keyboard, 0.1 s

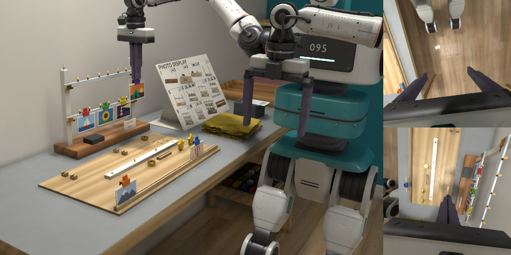R -186 302 1476, 1 100 -1, -85 1 53, 2. L 208 312 973, 0 100 0, 85 0 -53, 128. Base. Camera 574, 1 31 95, 100 -3 0

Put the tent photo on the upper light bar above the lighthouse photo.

R> a9 r10 w20 x2
